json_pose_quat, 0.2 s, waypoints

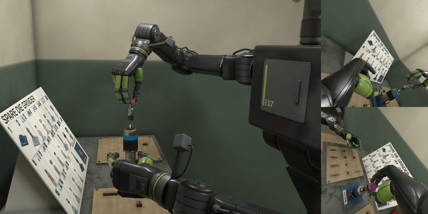R 435 -269 249, -1 0 -100, 82 57 0, 20, tips 15 28 124, 23 63 125, 6 62 125, -10 43 56, -22 41 51. L 499 -26 162, -18 -98 0, -98 18 0, 25, tips 15 -19 124, 15 -74 125, 7 -43 74, -10 -40 66, -21 -39 59. Base. Camera 651 616 415, -33 -92 -20, -94 33 2
{"right": {"position": [0.435, -0.269, 0.249], "rotation": [0.004, -0.465, -0.886, 0.000], "gripper": 0.020, "thumb": [0.015, 0.028, 0.124], "index": [0.023, 0.063, 0.125], "middle": [0.006, 0.062, 0.125], "ring": [-0.010, 0.043, 0.056], "little": [-0.022, 0.041, 0.051]}, "left": {"position": [0.499, -0.026, 0.162], "rotation": [0.545, 0.452, -0.543, 0.452], "gripper": 0.025, "thumb": [0.015, -0.019, 0.124], "index": [0.015, -0.074, 0.125], "middle": [0.007, -0.043, 0.074], "ring": [-0.010, -0.040, 0.066], "little": [-0.021, -0.039, 0.059]}, "base": [0.000, 0.000, 0.000]}

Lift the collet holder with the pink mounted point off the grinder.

{"right": {"position": [0.433, -0.303, 0.256], "rotation": [0.005, -0.494, -0.870, 0.001], "gripper": 0.005, "thumb": [0.016, 0.040, 0.121], "index": [0.022, 0.056, 0.123], "middle": [0.005, 0.056, 0.123], "ring": [-0.011, 0.044, 0.055], "little": [-0.021, 0.041, 0.052]}, "left": {"position": [0.499, -0.025, 0.162], "gripper": 0.024, "index": [0.015, -0.075, 0.126]}}
